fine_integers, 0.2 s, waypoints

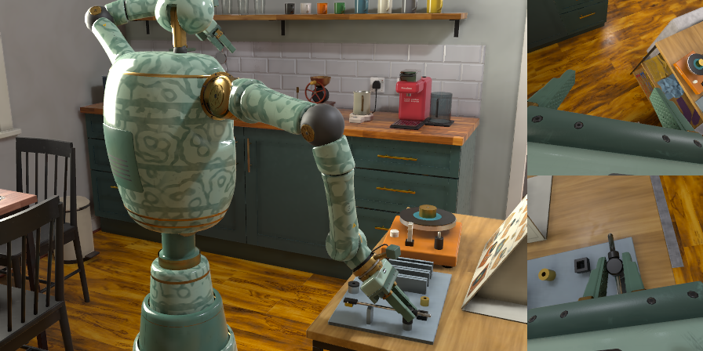R 189 -700 53, 35 -63 -69, -88 -48 0, 22. L 410 320 582, 66 -16 -73, -24 -97 0, 110. Base. Camera -807 -1450 724, 59 76 -28, 79 -62 -1
18943,-69968,5294,22151,-13100,9505,2198,41025,31960,58203,28294,-3445,11093,11000,0,0,0

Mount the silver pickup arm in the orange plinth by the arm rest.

18960,-69977,5708,22154,-13106,9500,0,41049,31966,58200,28294,-3444,11092,11000,-3,1,1
